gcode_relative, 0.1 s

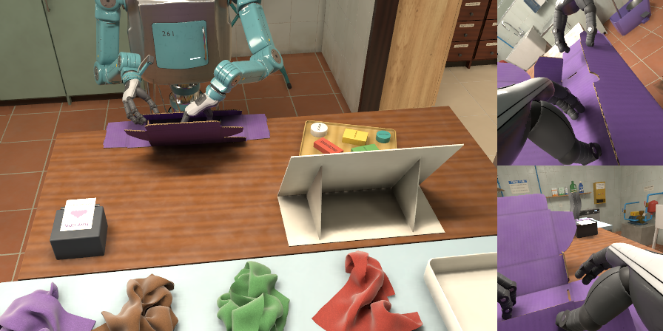R 505 -121 898, 52 57 -64, 80 -58 14, 57, tips 16 10 124, 21 82 126, 4 82 125. L 548 37 857, 1 0 -100, -23 97 0, 52, tips 15 -15 124, 21 -83 125, 4 -81 125. Base. Camera 1976 26 1866, -77 10 -63, 13 99 0

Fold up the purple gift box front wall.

T1 G91 G1 X-0.3 Y0.1 Z0.4 A0.0 B0.0 C0.4 S43.4
T2 G91 G1 X0.0 Y0.0 Z0.0 A0.0 B0.0 C0.0 S52.4
